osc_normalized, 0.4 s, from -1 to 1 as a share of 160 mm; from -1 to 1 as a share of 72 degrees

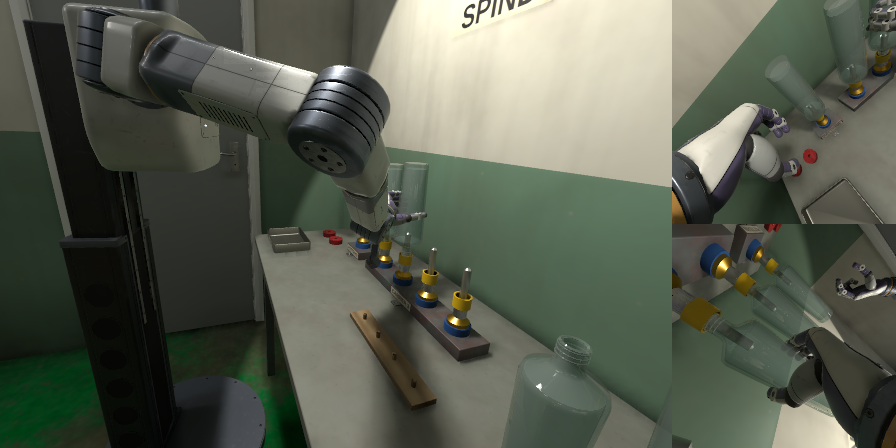R 633 3 961, 96 29 0, -29 96 -1, 64, tips 15 10 125, 21 91 128, 5 88 125, -12 88 122, -27 89 109. L 440 340 1033, 0 0 -100, -100 0 0, 44, tips 16 -17 124, 24 -76 125, 6 -77 125, -10 -40 66, -21 -39 59. Base. Camera 304 -748 1166, 15 94 -30, 99 -15 4

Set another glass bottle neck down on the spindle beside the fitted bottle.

[0.000, -0.004, -0.065, 0.000, 0.000, 0.000, -0.03, 0.000, 0.000, 0.000, 0.000, 0.000, 0.000, 0.000, 0.000, 0.000, 0.000, 0.000, 0.000, 0.000, 0.000, 0.000, 0.000, 0.000, 0.000, 0.000, 0.000, 0.000, 0.07, 0.000, 0.000, 0.000, 0.000, 0.000, 0.000, 0.000, 0.000, 0.000, 0.000, 0.000, 0.000, 0.000, 0.000, 0.000, 0.000, 0.000, 0.000]
